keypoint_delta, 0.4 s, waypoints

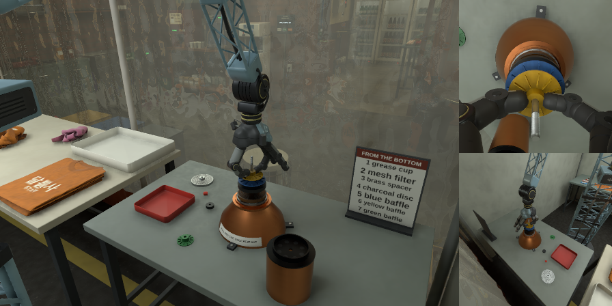R 54 490 900, 0 100 1, 86 -1 51, 16, tips 0 -21 156, 30 112 167, 0 18 159, -30 112 167. Camera 693, -1 42 91, 100 3 0

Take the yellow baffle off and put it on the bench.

R500497500512500507489500492t500514493i500487507m500477487r500489507
